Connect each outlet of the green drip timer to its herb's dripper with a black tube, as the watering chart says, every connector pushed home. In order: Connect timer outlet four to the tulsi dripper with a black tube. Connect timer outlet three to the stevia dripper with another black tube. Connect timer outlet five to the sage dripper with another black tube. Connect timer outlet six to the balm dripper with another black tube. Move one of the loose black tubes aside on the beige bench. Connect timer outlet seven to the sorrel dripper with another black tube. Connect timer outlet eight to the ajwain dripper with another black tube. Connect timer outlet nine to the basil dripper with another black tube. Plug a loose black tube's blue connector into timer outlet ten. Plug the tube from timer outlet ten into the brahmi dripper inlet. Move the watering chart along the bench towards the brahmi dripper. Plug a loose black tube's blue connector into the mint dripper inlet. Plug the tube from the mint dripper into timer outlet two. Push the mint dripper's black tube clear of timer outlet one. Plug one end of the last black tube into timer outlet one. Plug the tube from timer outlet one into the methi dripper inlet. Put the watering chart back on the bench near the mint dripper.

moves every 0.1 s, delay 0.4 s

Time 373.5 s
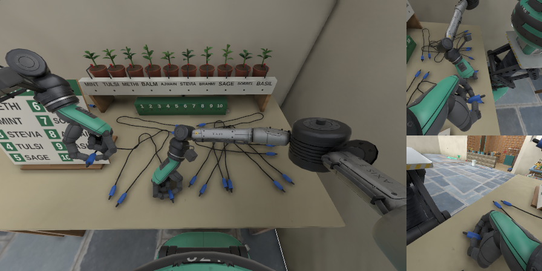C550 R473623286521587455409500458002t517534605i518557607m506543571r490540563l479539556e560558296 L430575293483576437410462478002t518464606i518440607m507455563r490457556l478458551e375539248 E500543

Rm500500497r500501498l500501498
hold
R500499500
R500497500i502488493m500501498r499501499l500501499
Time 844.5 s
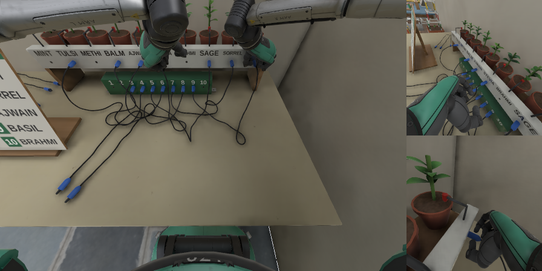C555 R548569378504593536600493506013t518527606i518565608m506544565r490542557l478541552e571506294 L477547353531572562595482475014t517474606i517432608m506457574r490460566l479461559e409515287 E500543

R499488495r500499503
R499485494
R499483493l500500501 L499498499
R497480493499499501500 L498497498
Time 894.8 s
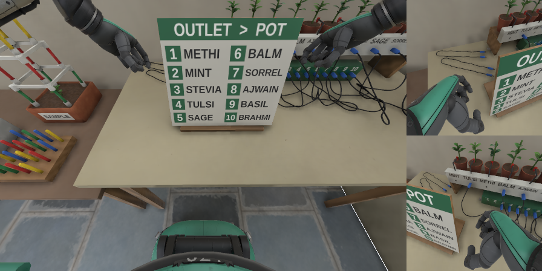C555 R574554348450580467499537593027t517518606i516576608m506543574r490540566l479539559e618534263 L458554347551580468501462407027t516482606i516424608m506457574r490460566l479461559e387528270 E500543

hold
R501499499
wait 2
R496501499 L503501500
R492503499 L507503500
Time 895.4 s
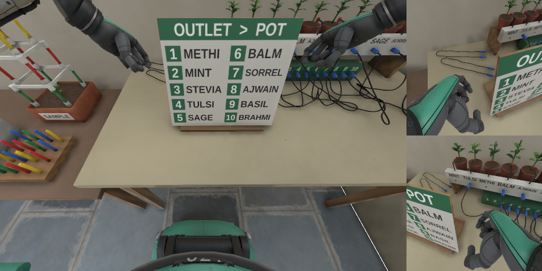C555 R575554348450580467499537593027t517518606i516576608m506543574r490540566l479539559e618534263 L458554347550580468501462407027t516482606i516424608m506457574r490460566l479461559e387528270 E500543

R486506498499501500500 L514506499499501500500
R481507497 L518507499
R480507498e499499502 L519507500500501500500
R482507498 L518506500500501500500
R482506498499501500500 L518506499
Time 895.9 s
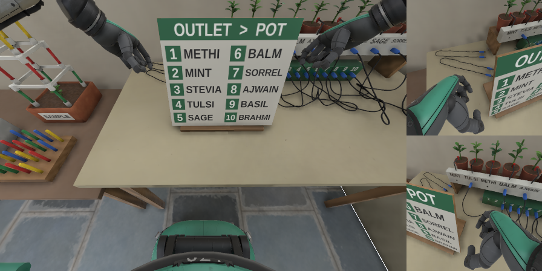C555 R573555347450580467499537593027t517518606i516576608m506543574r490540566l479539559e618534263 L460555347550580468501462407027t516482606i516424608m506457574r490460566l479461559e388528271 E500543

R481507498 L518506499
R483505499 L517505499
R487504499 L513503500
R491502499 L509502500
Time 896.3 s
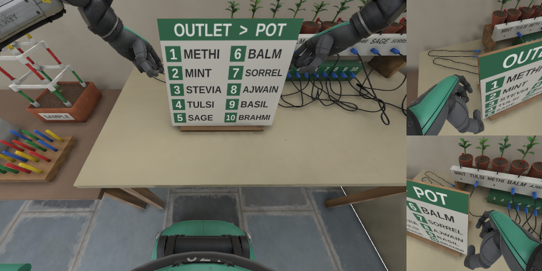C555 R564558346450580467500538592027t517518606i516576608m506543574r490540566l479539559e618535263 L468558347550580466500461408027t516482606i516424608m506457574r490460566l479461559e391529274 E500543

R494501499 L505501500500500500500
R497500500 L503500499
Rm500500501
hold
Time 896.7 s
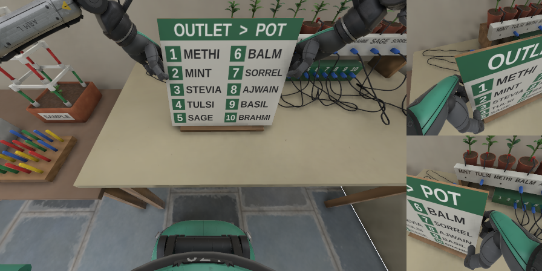C555 R558560346450580466500539592027t517518606i516576608m506543574r490540566l479539559e617536265 L474560346550580466500461408027t516482606i516424608m506457574r490460566l479461559e393530277 E500543

hold
Rt500505500i500495500 Lt501495500i501505500
L500500500
Ri500495500 Li501505500
Ri501495500 Li500505500
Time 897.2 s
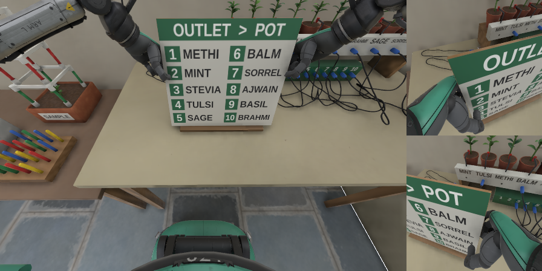C555 R557560346450580467501539592027t517518606i516576608m507543573r490540566l479539559e616536265 L475560346550580466500461408027t516482606i516424608m506456574r490460566l479461559e394530278 E500543

Ri501495500 Lt500499500i500505500
Rt501501500i501495500 Lt500501500i501505500
Rt501503500i501495500 Lt500504500i501505500
Rt500504500i500495500 Li501505500
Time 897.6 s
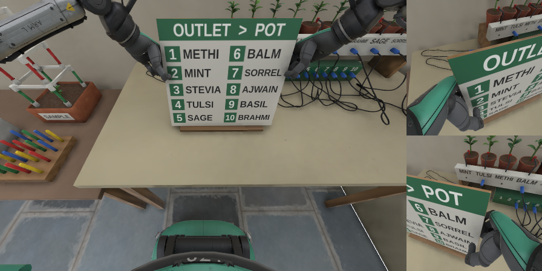C555 R557560346450580467501539592020t516522606i517571608m507543573r490540566l479539559e616536265 L475560346550580466500461408020t517477606i517429608m506456574r490460566l479461559e394530278 E500543

Rt500504500i500495500 Lt499503500i500505500
Rt500504500i500495500 Li500505500
Rt501504500i501495500 Li500505500
Rt501504500i501495500 Li501505500
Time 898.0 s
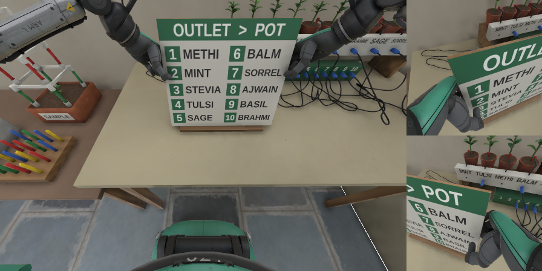C555 R557560346450580467501539592015t517525606i518564608m507543573r490540566l479539559e616536265 L475560346550580466500461408018t517479606i518435608m506456574r490460566l479461559e394530278 E500543

Rt500504500i501495500 Li501505500
Rt500504500i500499500 Li500505500
Rt500504500 Li500505499
Rt500504500 Lt501496499i501503498
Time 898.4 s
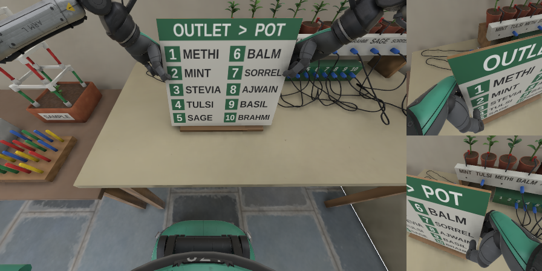C555 R557560346450580467501539592007t518529606i518558608m507543573r490540566l479539559e616536265 L475560346550580466500461408017t516481606i518441608m506457574r490460566l479461559e394530278 E500543

Rt500504500i500500499 Lt501488497i502509494m500500498r500500498l500500498
Rt500504500 Lt502481494i503514489m500500497r500500497
Lt503477492i504518487m500500497l501500497
Rt500503500 Lt502484494i503513491m500500497r500500497
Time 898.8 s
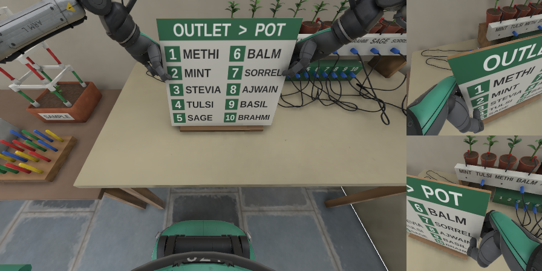C555 R557560346450580467501539592001t518534607i519557609m507543573r490540566l479539559e616536265 L475560346550580466500461408014t516481606i519447608m506457574r490460566l479461559e394530278 E500543

Rt500504500 Lt503482492i504517488m500500497r500500497l501499498
Rt500501500 Lt503481489i505519484m500500497l501499498
Rt501507495i502492496m500500499r500500499l500500499 Li505520483m500500497r500500497l500500498
Rt502514489i503484490m500500497r500500497l501500497 Lt503482487m500500497l500500498
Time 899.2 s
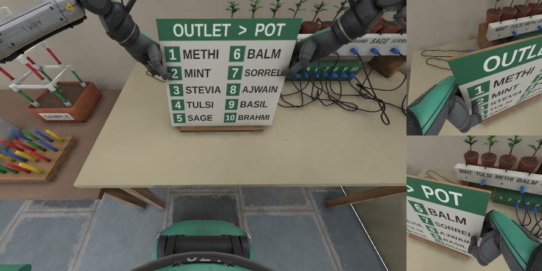C555 R557560346450580467501539592000t518538607i519558608m507543574r490540566l479539559e616536265 L475560346550580466500461408000t517469606i520452605m506456571r490460563l479461557e394530278 E500543

Rt503520484i504479485 Li505520482m500500497r500499497l500500498
Rm500500497r500500497
Rt503520485i504479485m500500497r500500497l501500498 Lm500500497r500499498l500499498
Rm500500497l500500498
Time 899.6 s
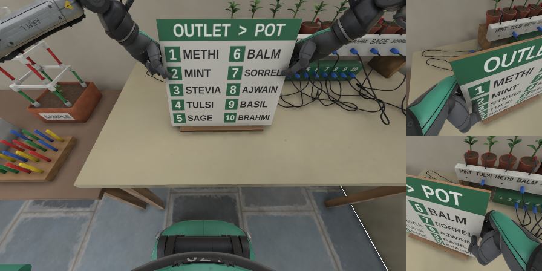C555 R557560346450580467501539592000t518540606i519557608m507544573r490540566l478539559e616536265 L475559347550580466499461408000t517468608i520451607m506455569r490460560l479460554e394530278 E500543

Rm500500497r500500497l500500498
Rm500500497r500500497l500500498 Lm500500497r500499499l500499499
hold
R499498499m500500497r500501497l500501498 L501502500
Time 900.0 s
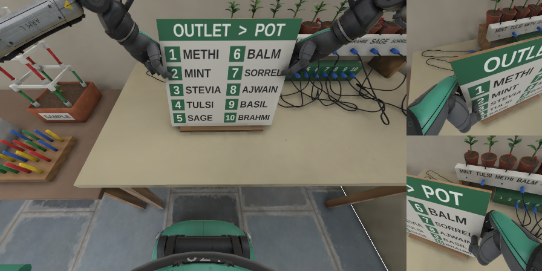C555 R557560346450580467501539592000t517540606i519557608m507544569r490540562l479539556e616536265 L475559347550580466499461408000t517467608i520451607m506454568r490459557l478459552e394530278 E500543

R499496499 L501499500r499499499
R499492499 L501495499
R499485499m500501498r499501499l500501499 L501489498
R499483493 L501485493
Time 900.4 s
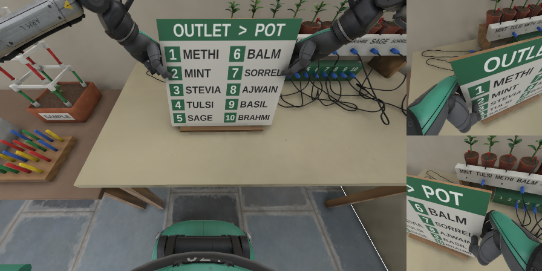C555 R557560346450580467501539592000t517540606i519557608m507544566r491540559l479539553e616536265 L475559347550580466499461408000t517467608i520451607m506453565r490458556l478458551e394530278 E500543

R499486484 L501486484
R500489477r500501499l500501499 L502489477
R499490474 L501490475
R499492473 L501492473e489494488
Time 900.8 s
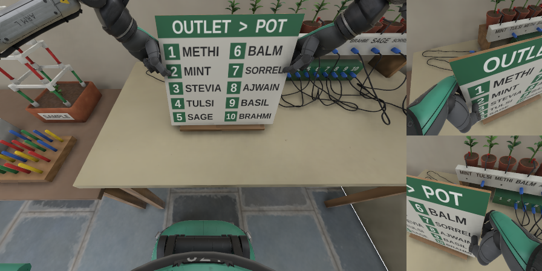C555 R557557345450580466501539592000t517540606i519557608m507544563r490541557l478541552e616535265 L475557346550580466500461408000t517467608i520451608m506453565r490457556l478458551e394529277 E500543

R499493470 L501493470
R499495465 L501495466
R499497461 L501496461
R499497460 L501498459
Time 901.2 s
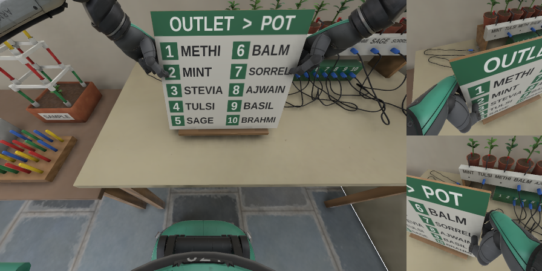C555 R557554337450580467501539592000t517540606i519557608m507545563r490542556l478542551e620534260 L475554337550580466500461408000t517467608i520451608m506453565r490457556l478458551e390528274 E500543

R499497460 L501498460
R499498466 L501498466
R499498475 L501498475
R499498485499499500500 L501498485
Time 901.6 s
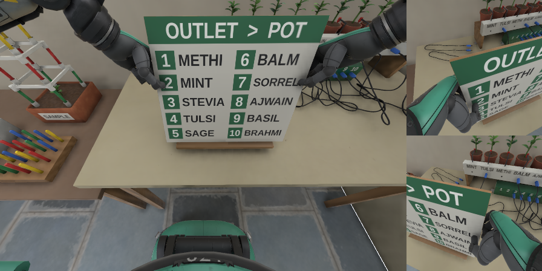C555 R557553323450580467501538592000t517540606i519557608m507545563r490542556l478542551e625531248 L475553323550580467500462408000t517467608i520451608m506453565r490457556l478458551e385527267 E500543

hold
hold
hold
R499498499 B500499500
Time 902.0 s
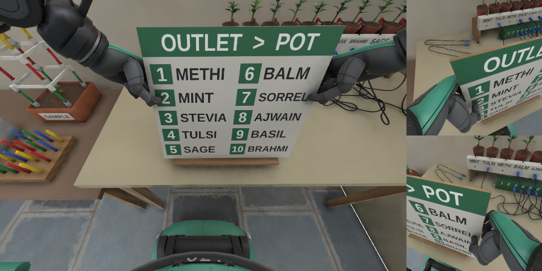C555 R558553311450580467501538592000t517540606i519557608m507545563r490542556l478542551e628527235 L475553311550580467500461408000t517467608i520451608m506453565r490457556l478458551e380527261 E500543

B500494500
B500487500
B500480500
B500473500
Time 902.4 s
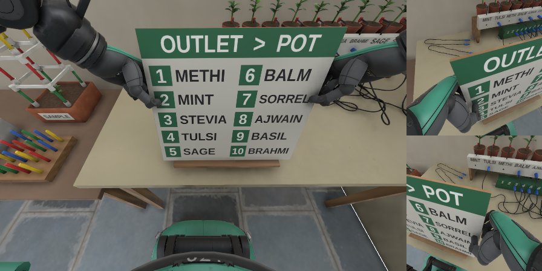C555 R558553310450580466500539592000t517540606i519557608m507545563r490542556l478542551e628526234 L475553310550580466499461408000t517467608i520451608m506453565r490457556l478458551e380527259 E500543

B500466500
B500460501
B500455501
B500451500
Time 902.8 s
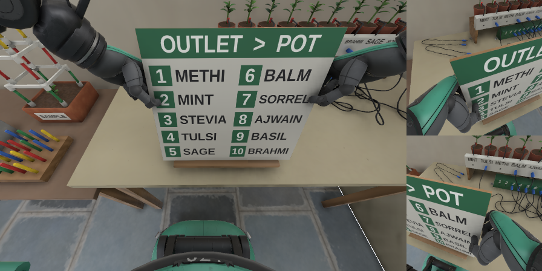C555 R558553310450580466500539592000t517540606i519557608m507545563r490542556l478542551e627526234 L475553310550579466499461408000t517467608i520451608m506453565r490457556l478458551e379527259 E500543

B500446500
B500442501
Lt501483486i505521480 B500439501
B499437500
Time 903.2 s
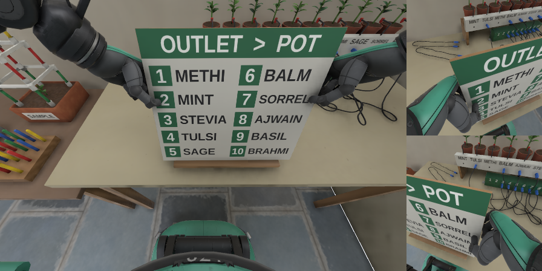C555 R558553310450580466500539592000t517540606i519557608m507545563r490542556l478542551e626526234 L475553310550580466499461408000t517467608i520451608m506453565r490457556l478458551e378527260 E500543

B499435500
B500435501
B500435501
B500436500
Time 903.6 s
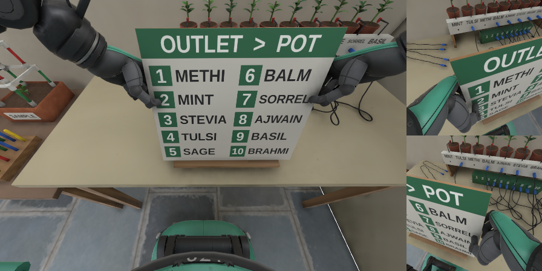C555 R557553310450580466500539592000t517540606i519557608m507545563r490542556l478542551e625526234 L475553310550580466499461408000t517467608i520451608m506453565r490457556l478458551e377527260 E500543

B500438500
B500440501
B500443501
B500448500
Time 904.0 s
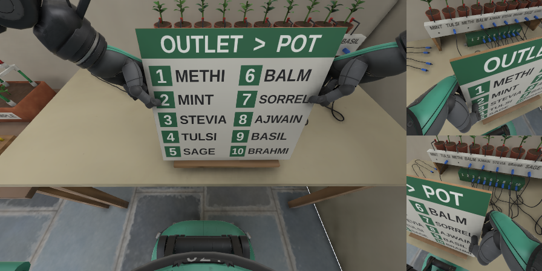C555 R557553310450580466500539592000t517540606i519557608m507545563r490542556l478542551e625526234 L475553310550580466500461408000t517467608i520451608m506453565r490457556l478458551e377527259 E500543

B500453500
B500458501
Rt505520486i505479484r500501500 B500463501
B500469500
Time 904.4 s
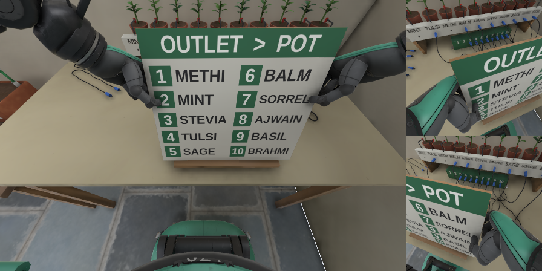C555 R557553310450580466500539592000t517540606i519557608m507545563r490542556l478542551e625526234 L475553310550580466500461408000t517467608i520451608m506453565r490457556l478458551e377527260 E500543

B500476500
B500483500
B500490500
hold
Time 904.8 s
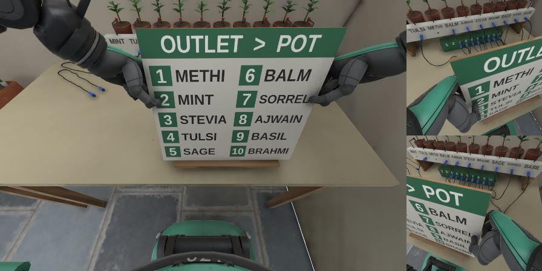C555 R557553310450580466500539592000t517540606i519557608m507545563r490543556l478542551e628526234 L475553310550580466500461408000t517467608i520451608m506453565r490457556l478458551e380527260 E500543

hold
hold
hold
hold
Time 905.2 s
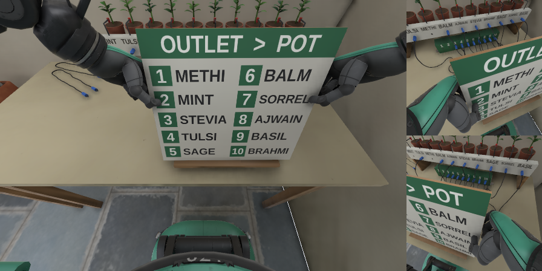C555 R557553310450580466500539592000t517540607i518557608m507545563r490543556l478542551e627526234 L475553310550580466500461408000t517467608i520451608m506453565r490457556l478458551e379527260 E500543

hold
hold
R504497500 L507498499
R512497500 L515498499
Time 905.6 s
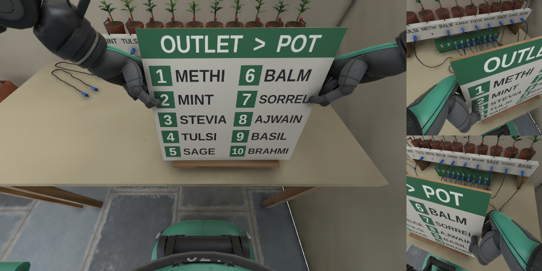C555 R558553310450580466500539592000t517540607i518557608m507545563r490543556l478542551e628526234 L475553310550580466500461408000t517467608i520451608m506453565r490457556l478458551e380527260 E500543

R523497500501500500500 L526497499
R530498500 L534497499
R529500500 L532500498
R522502500 L526503498
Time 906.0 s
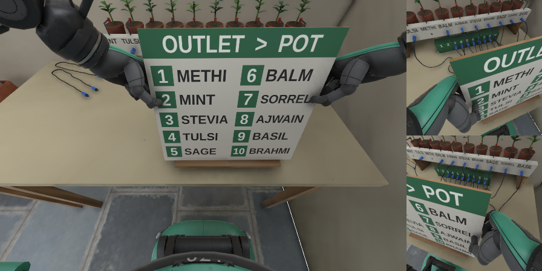C555 R559553310450580466500539592000t517540606i518557608m507545563r490543556l478542551e628526234 L477553310550580466500461408000t517467608i520451608m506453565r490457556l478458551e381527260 E500543

R517504500 L521505498
R515505500501499500500 L519506499
R513506500 L517507499
R510507500 L514507499501499501500
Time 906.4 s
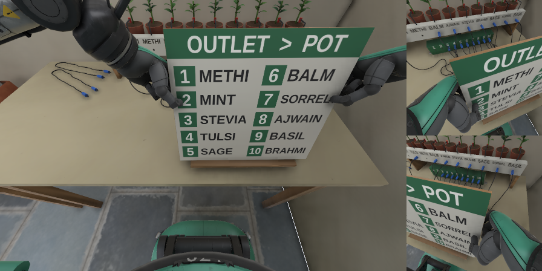C555 R570553310450580467500539592000t517540606i518557608m507545563r490543556l478542551e628524227 L488553310550580466500461408000t517467608i520451608m506453565r490457556l478458551e386527270 E500543

R505508500 L509509498
R500509499 L504509498
R497507499 L502507499
R497504499 L501505499
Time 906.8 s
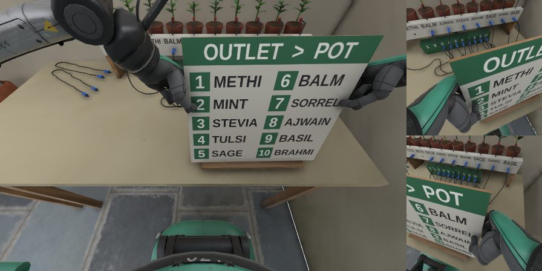C555 R577556310450580466500539592000t517540606i518557608m507545563r490543556l478542551e628522224 L495556310550580466500461408000t517467608i520451608m506453565r490457556l478458551e391527275 E500543

hold
R497503500
hold
hold
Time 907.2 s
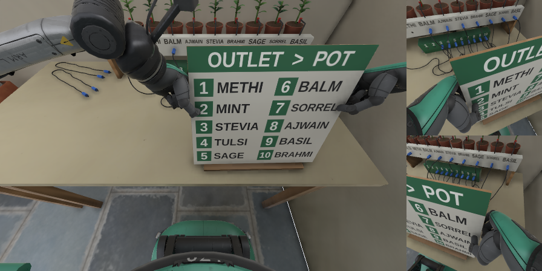C555 R579560311450580467500538592000t517540606i518557608m507545563r490543556l478542551e628522223 L497560310550580467500462407000t517467608i520451608m506453565r490457556l478458551e392529276 E500543

Rt504516490i504483488 Lt501485491i504517486
Rt501506497i501494497 Lt500495497i501506496
Rt500499500i500501500 Lt500501500i500500501m500500501
Rt500499500 Lt500502500i500499501m500500501
Rt500498500i500503500 Lt500502500i500498501m500500501
Rt500498500i499503500 Lt500502499i500497500
Rt500494500i499506500m500500502r500499501l500499501 Lt500505500i499493500m500501501r500501502l500501501
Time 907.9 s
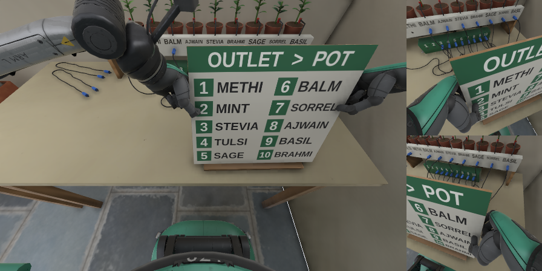C555 R578560311450580467500538593000t517539606i519556607m507545563r490543556l478542551e628522223 L497560310550580467500462407000t517467608i520451607m506453565r490457556l478458551e392529277 E500543

Rt500488500i499510500m500499506r500499502 Lt500510500i498485500m500503505r501503503
Rt499483500i498514500m500497508r500498506l501498505 Lt499513499i497482500r500502506l501502505
Rt498486501i499513500m500499511r500499504l501499504 Lt498512502i497481499m500504508r500501504l501501503
Rt499491500i499508500r500497504l501499506 Lt498507500m500502507r500500503l501501506
